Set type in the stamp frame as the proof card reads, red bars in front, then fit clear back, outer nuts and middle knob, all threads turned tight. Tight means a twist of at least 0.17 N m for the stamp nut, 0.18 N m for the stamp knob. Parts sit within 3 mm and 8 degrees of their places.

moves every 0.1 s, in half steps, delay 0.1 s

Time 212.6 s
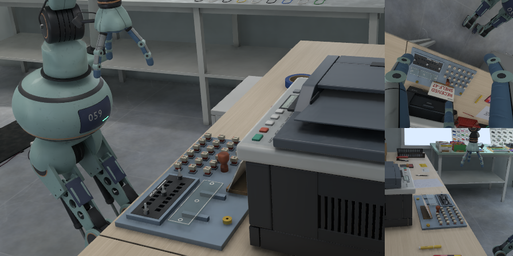C525 R442617615500600500557500582142t500418647i571541647m429541647e405522687

hold
B501498501
B502495502
B504489504
B507483507
B510478510
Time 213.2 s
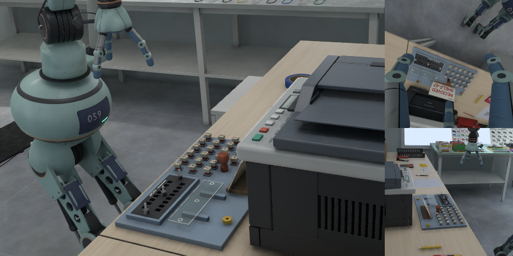C525 R442617613500600500556500583142t500418647i571541647m429541647e404522685

B511475511
B512471512
B514468513
B515466515
B516465516
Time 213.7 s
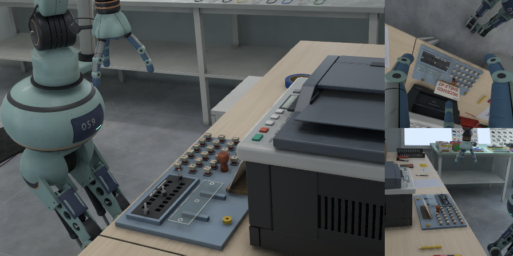C525 R443617599500600500552500585142t500418647i571541647m429541647e402522670

B516464516
B515465515
B515466514
B514468514
B512472512
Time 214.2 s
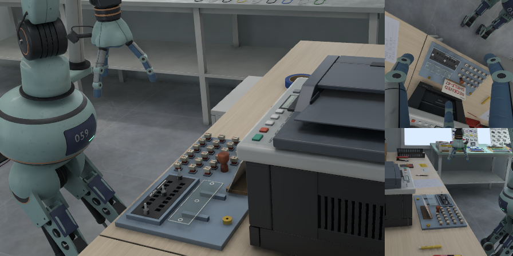C525 R446617581500600500547500588142t500418647i571541647m429541647e401522650

B511475511
B509479509
B507483507
B505489505
B502495502
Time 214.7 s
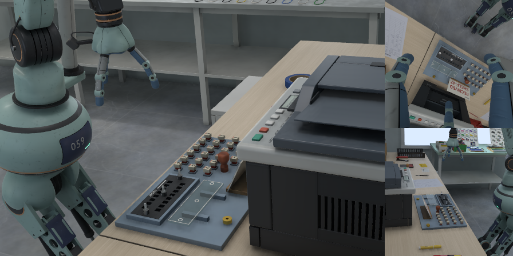C525 R448617570500600500544500590142t500418647i571541647m429541647e400522637

hold
hold
hold
hold
R500496500t500507500i494497500m506497500
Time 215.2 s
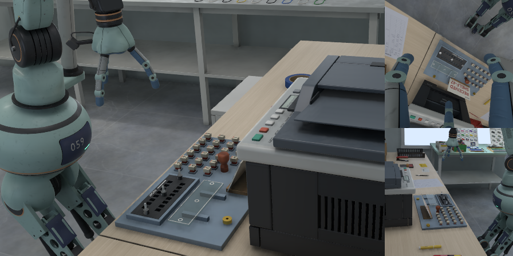C525 R448617570500600500544500590142t500418647i571541647m429541647e400522636

R502494501t500512500i490494500m510494500
R504494505t500511500i490494500m510494500
R507500508t500509499i491495499m509495499
R513516514t500506500i491495500m509495500
R519534520t500505500i490495500m510495500
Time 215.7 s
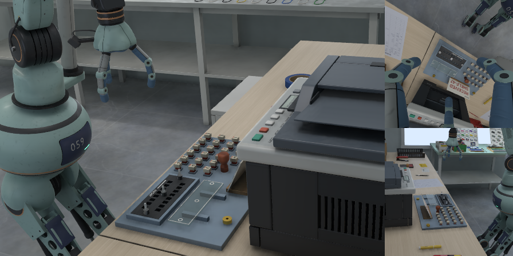C525 R449617571500600500544500590117t500433647i557533647m443533647e400522636

R521542523t500505500i490494500m510494500
R521542523t500507500i490494500m510494500
R519540522t500508500i490494500m510494500
R519540522t500508500i490494500m510494500
R520542521t500508500i490494500m510494500
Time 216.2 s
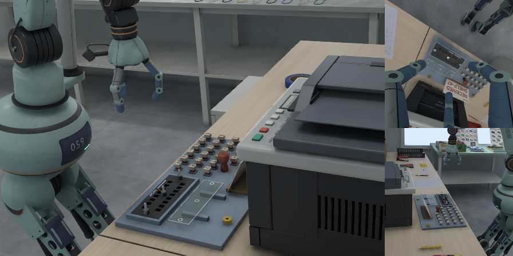C525 R455628578500600500544500590087t500443647i542524647m458524647e403523635

R520542521t500509500i490494500m510494500
R519542522t500509500i489494500m511494500
R519540522t500511500i489494500m511494500
R519542522t500512500i489494500m511494500
R520540521t500512500i490494500m510494500
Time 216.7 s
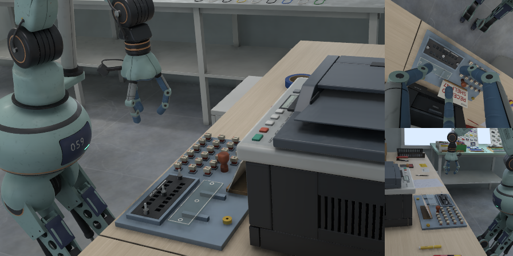C525 R460640584500600500544500590053t500458647i527516647m473516647e408526632

R519542522t500513500i495497500m505497500
R519542522t500513500i497498500m503498500
R521542523t500503499i495497498m505497498
R522542522t500511495i483490491m518490491
R519542522t500504499i495497498m505497498
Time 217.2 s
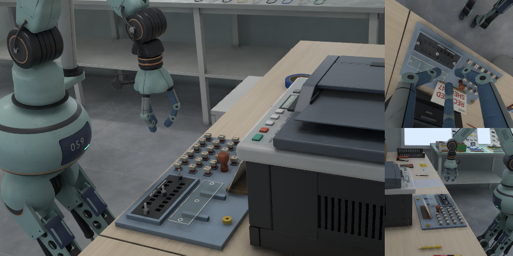C525 R466651590500600500544500590028t500474646i517510646m483510646e415529630

R519540522500502500500t500512497i490494495m510494495
R519540522t500499503i509505505m490505505
R520542521i509505504m491505504
R519542522
R519542522
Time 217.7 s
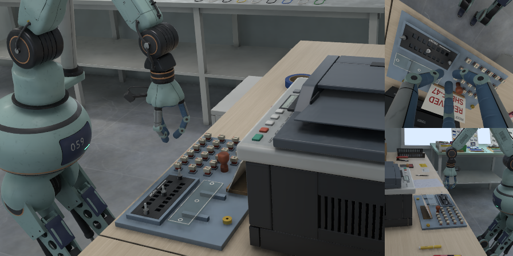C525 R471663596500600500545500589022t500479647i516509646m484509646e423534628

R519540522
R519540522
R520542521
R520542521
R521542523
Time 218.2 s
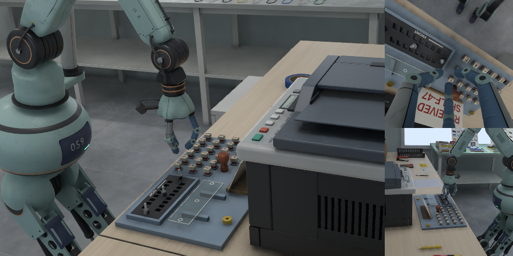C525 R477674602500600500545500590026t500479647i518510646m482510646e431540627

R521542523
R519542522
R517540519
R514534515
R510528510
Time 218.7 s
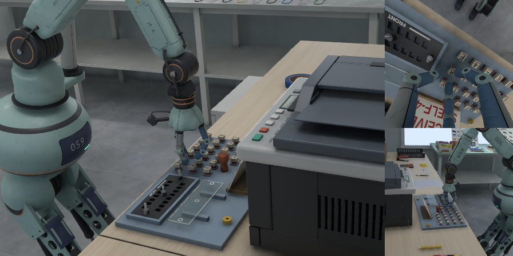C525 R482685608500600500545500589026t500479647i518510646m482510646e440548626

R506518506
R501510503
R500504500
hold
hold
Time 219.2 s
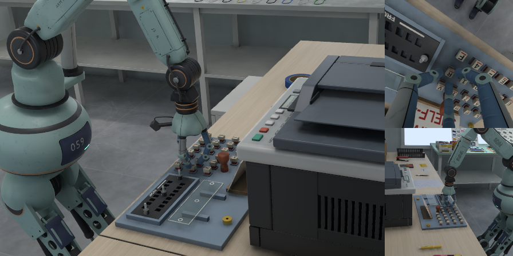C525 R483689609500600500545500589026t500479647i518510646m482510646e443551626

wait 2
R496504503501498498500
R495508504503498499500
R498512503503498499500
R500514500
R500514500
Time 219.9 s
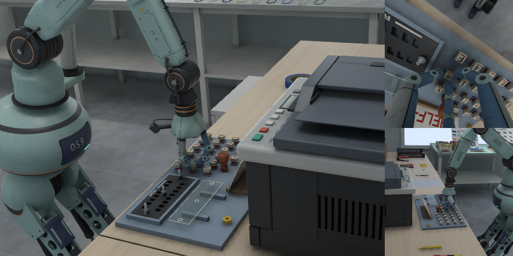C525 R482691609501600501543498590026t500479647i518510646m482510646e443552626

R500510500
R500506500
hold
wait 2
Rt500506499i496498500m504498500
hold
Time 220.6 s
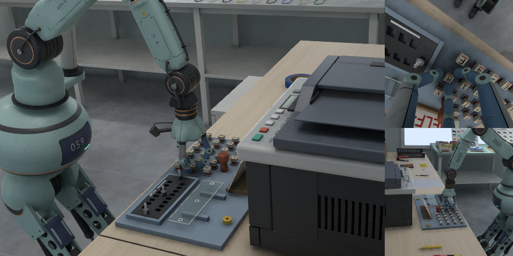C525 R482693609501600501543498590026t500479647i518510646m482510646e445553625

Rt500505500i496498500m504498500
Rt500504500i499500500m501500500
Rt500504501
Rt500501500i498499499m503499499
Rt500503498i493496497m507495497
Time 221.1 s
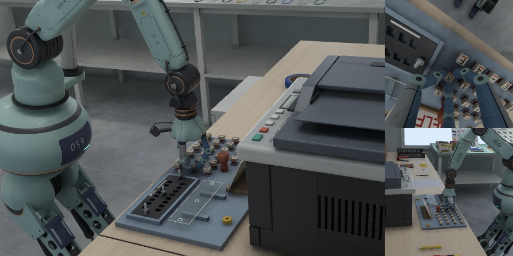C525 R482693609501600501543498590018t500486647i516510647m484510647e445553625

Rt500505496i490494495m511493495
Rm510494495
Rm509496496
Ri491496496
hold
hold
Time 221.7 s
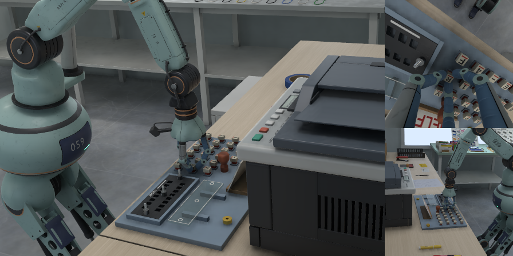C525 R482693609501600501543498590016t500486646i515508646m485508647e445553625

R500488500
R499474497
R497460489
R492454477
R486460455
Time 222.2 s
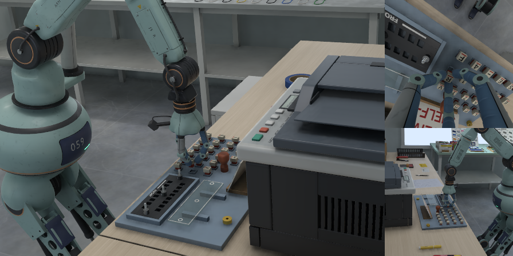C525 R482686608501600501543498590016t500486646i515508646m485508647e442550626

R479474435
R476492424
R477510430
R485528450499500502500
R491536475
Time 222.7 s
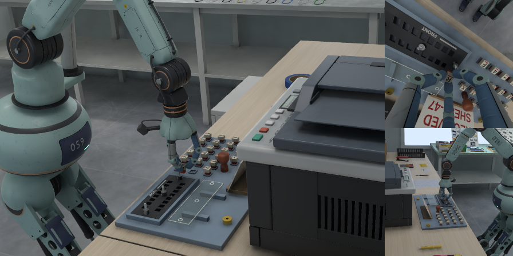C525 R476684591501600502543498590016t500486646i515508646m485508647e436548619

R497528489
R499516497
Rt500505498i491497496m510497495
R499502502
hold
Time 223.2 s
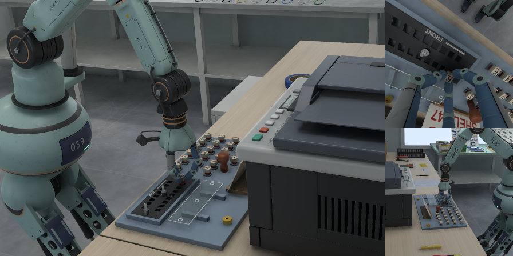C525 R476689589500600501543499590016t500486646i515508646m486508647e438552615

hold
hold
R507492495
R515484486
R531486469
R546492455503502499500
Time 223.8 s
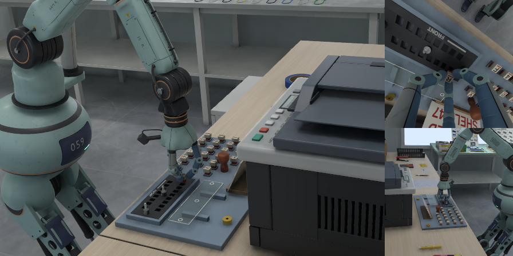C525 R477687587500600501543499590016t500486646i515508646m486508646e438552615

R560498442
R567500434
R568504433501500498500
R567508434
R551516451501502498500
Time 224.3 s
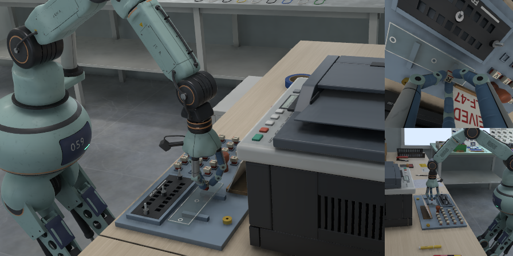C525 R493686572500600503544497590016t500486646i515508646m486508646e443564608

R536524465
R519522483
R506516494
R500508500
hold
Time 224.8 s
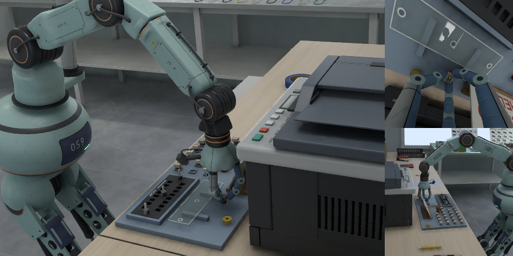C525 R502691564501600504545496589016t500486646i515508646m486508646e447576604

hold
hold
hold
R500502500i490498496m509496496
R500508500
R500510500502500501500
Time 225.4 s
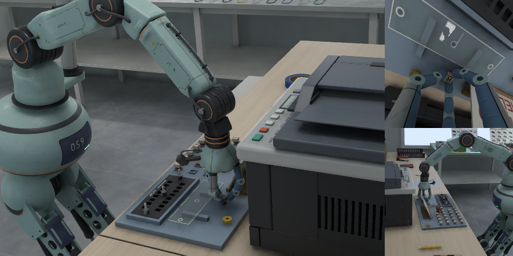C525 R502692564501600504545496589016t500486646i515509646m485508646e447576604

R500508500
R501504498
hold
R500502500
hold
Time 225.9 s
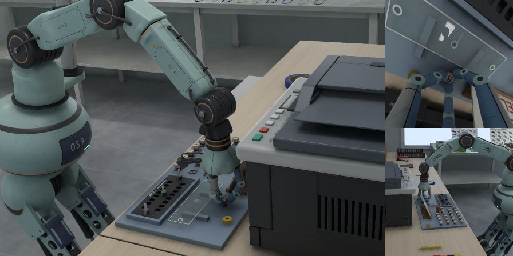C525 R502693564501600505545496589016t500487646i515509646m485508647e447577603

Rt500502499i495498498m505498498
Rt500499500i499500500m501500500
R500500500t500498500i502501500m498501500
R500498500t500496500i503502500m496502500
R500496500t500496500i503502500
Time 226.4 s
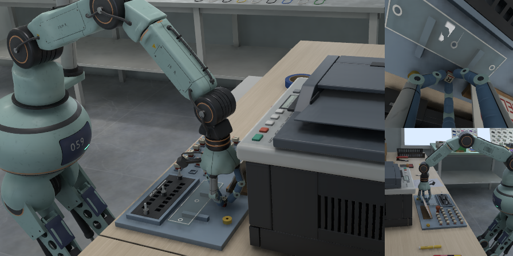C525 R502693564501600505545496589019t500485646i516510647m484509647e447577604

R500494500
R500492500t500497500i501500500
R500486500
R500480500497500501500t500498501
R500478500495498502500
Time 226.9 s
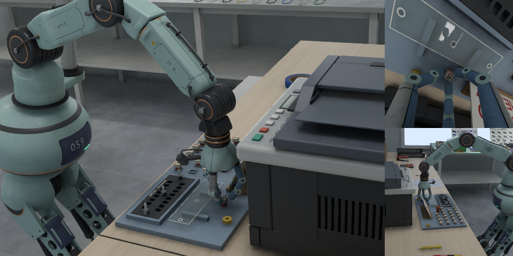C525 R502691564501600504545496589026t500480646i519511647m481510647e447576604

R501486503496496500500
R501498503
R500504500
hold
hold
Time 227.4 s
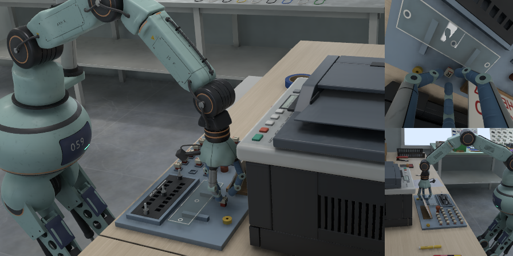C525 R502689564501600502543498590027t500479647i519511647m481510647e447573605

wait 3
R502512501499504502500
R502522501499508502500
R500522500
R500514500500502500500
R499508502
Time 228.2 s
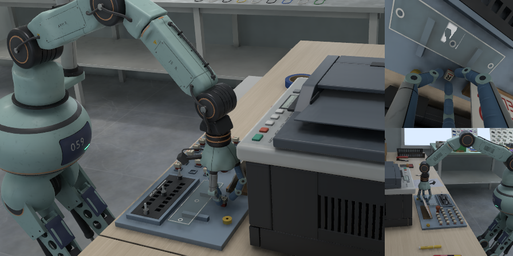C525 R502692564500600501547499588027t500479647i519511647m481510647e448576605

hold
R500500500
hold
Rt500506500i495497500m505498500
hold
Rt500506500i495497500m505498500
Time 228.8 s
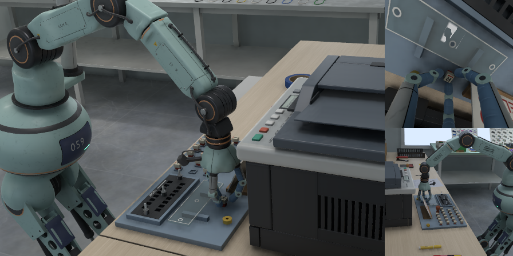C525 R502693564500600501547499588025t500480647i518510647m482510647e448576605

Rt500506500i499500500m501500500
Rt500502499i497498498m503498498
Rt500504497i492496496m508495496
Rt500506496i490494494m511494494
Ri491495496
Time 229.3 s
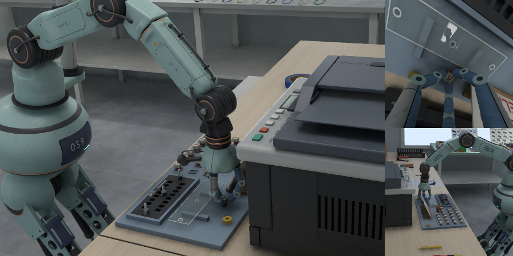C525 R502693564500600501547499588017t500485647i515508647m484509647e448576605

Rm510495496
Ri491496496m509496496
hold
R500498500
R500486500
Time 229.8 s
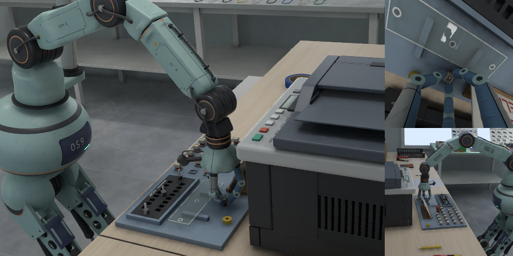C525 R502693564500600501547499588016t500486646i515508646m485508647e448576605

R495474504
R477470521
R457474540
R441482556500498500500
R430492566502496501500
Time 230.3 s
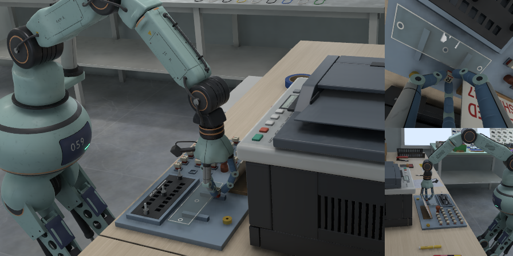C525 R497687569500600501547499588016t500486646i515508646m485508647e445567608

R426498571503496499500
R429500568i490497496
R444504555502498501500
R456508542
R477512521
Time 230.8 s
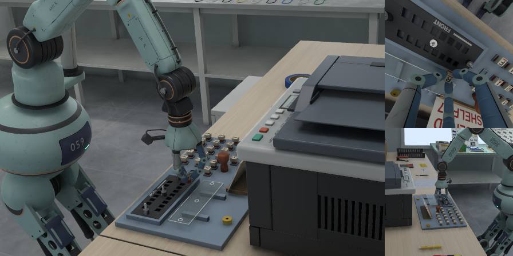C525 R479687586501600502544498590016t500486646i514508646m485508647e438552615

R493514508
hold
hold
R500500500
hold
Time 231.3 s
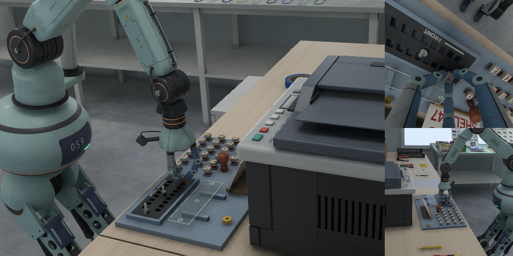C525 R476689589501600502544498590016t500486646i514508647m485508647e438552615

hold
hold
R501502498503496499500
R501504498504492497500
R500506500t500505498m510497496
R500508500
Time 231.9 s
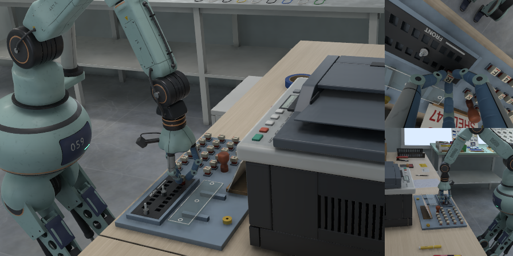C525 R476690589502600504541496591016t500486646i514508647m485508647e438553614

R500510500
R500510500
hold
hold
hold
Rt500502499i495498498m505498498
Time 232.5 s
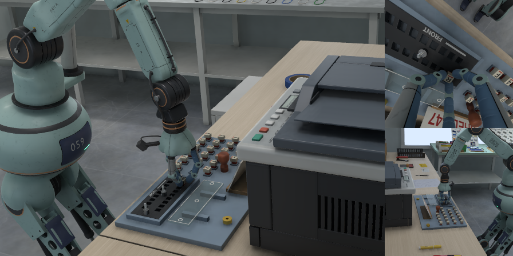C525 R476692589501600504541496591016t500486646i514508647m485509647e439554614

Rt500501500i499500500m501500500
Rt500498500i502501500m498501500
Rt500496500i504502500m497502500
Rt500495500m497502500
Ri503502500m497502500
Ri503503500m499501500
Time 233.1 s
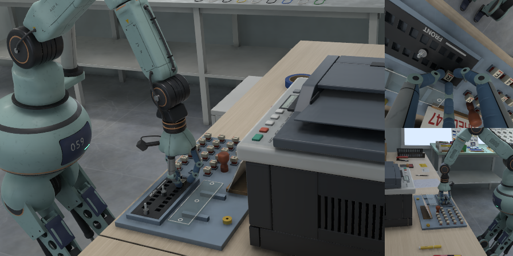C525 R476692589502600504541496591024t500481646i518509646m482511647e439554614

hold
R500498500
R500496500i502503501
R499488502
R499476502
R506466517t500499500i499500500
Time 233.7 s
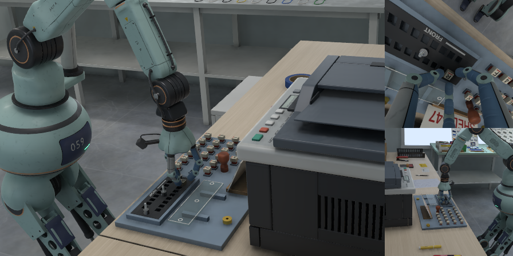C525 R476690589502600504541496591028t500480647i520512647m481512647e438553614

R519462540i498499500m501499500
R529474567499500502500t500499500i498500500
R540492589499502502500
R543504600
R544508601500502500500t500499500
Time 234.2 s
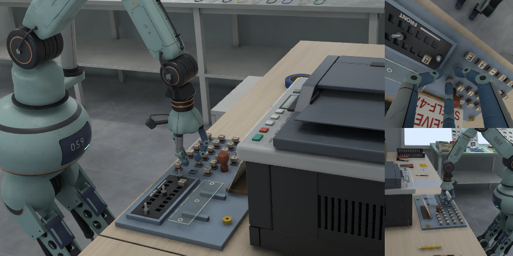C525 R482684605501600503542497591027t500479647i519511647m482511647e439548623

R544510601498504499500
R544510598
R539512586499502502500
R530512570
R519512548
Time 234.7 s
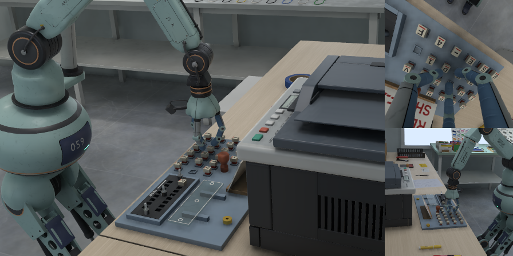C525 R493686631500600501544499590027t500478647i519511647m482511647e446550637

R510512524
R502510508
hold
hold
hold
hold
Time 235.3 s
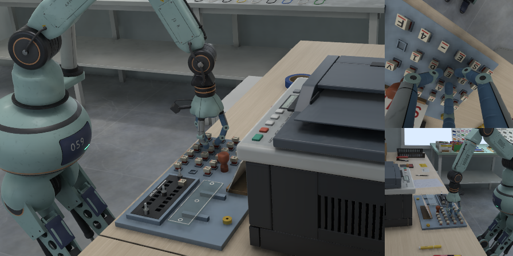C525 R495689636500600502544499590027t500478647i519511647m482511647e449552640

hold
R500510500
R500520500
R501520498
R500516500
R500508500
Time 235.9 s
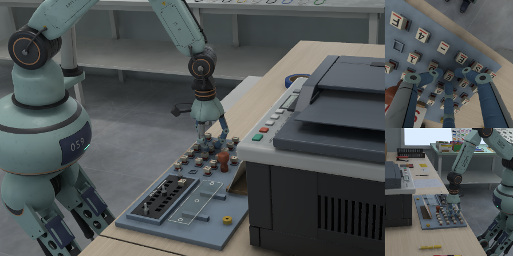C525 R495692635500600502544499590027t500478647i519511647m482511647e451554640

hold
R500500500
hold
Rt500505500i495498500m505497500
hold
Rt500505500i495497500m506497499
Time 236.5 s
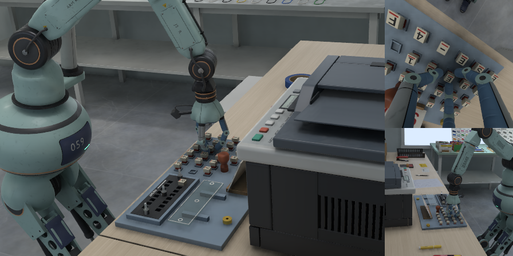C525 R495693636500600502544499590025t500479647i518510647m483510647e451555640

Rt500505500i499500500m501499499
Rt500505500i500500499m501500499
Rt500501500i497499499m503499499
Rt500502498i492495497m508496497
Rt500505497i488493495m511494495
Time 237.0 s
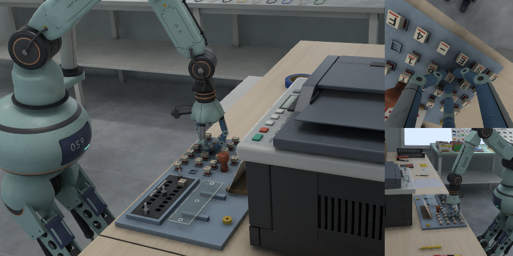C525 R495693636500600502544499590018t500486647i517510647m485509647e451555640

Rt500506497
Ri490495495
Ri490496495m510496495
hold
hold
R500486500
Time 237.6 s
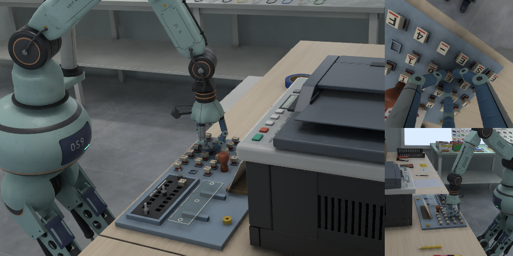C525 R495693636500600502544499590015t500486646i515508647m486507647e451555640

R498470495
R490462476501500498500
R478462453
R469470430m510497496
R462482412
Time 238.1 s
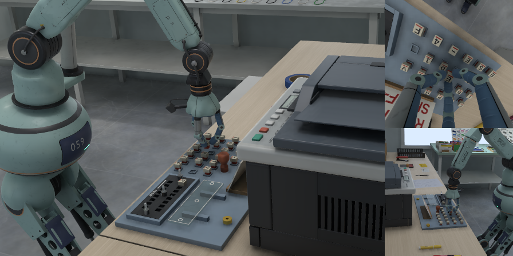C525 R492684628501600502544498590015t500486646i515508647m486507647e446549637

R459490406
R459494406500498500500
R458494403502498501500
R458494403
R459500406500500500500
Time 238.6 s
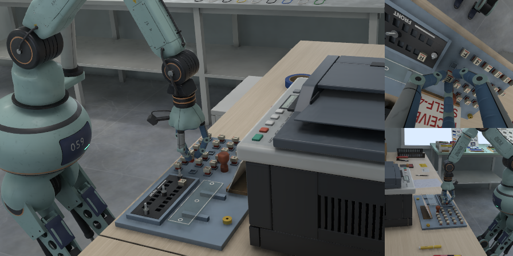C525 R481682602501600504543496590015t500486646i515508647m486507647e439547625

R459510413
R472524436
R484536459
R494532483m511497495
R497520496
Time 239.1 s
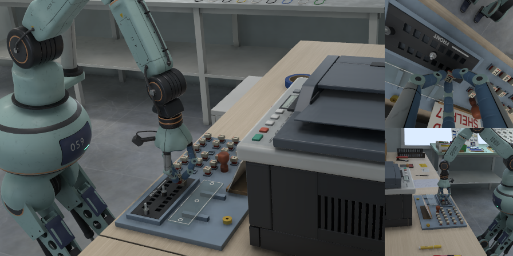C525 R474688585501600504543496590015t500486646i515508647m486507647e436551613

hold
hold
R500500500
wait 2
R502500501502502501500
R503502499503504504500
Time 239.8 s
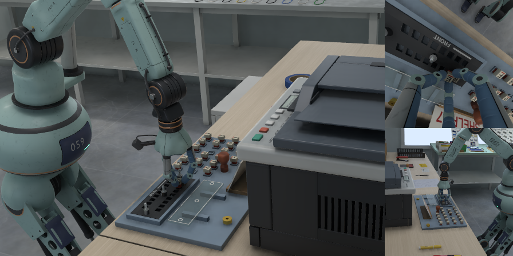C525 R473689585501600503543497590015t500486646i515508647m486507647e437553612

R503504499502504505500i489497496
R502508501
R500510500
R500508500
R500506500
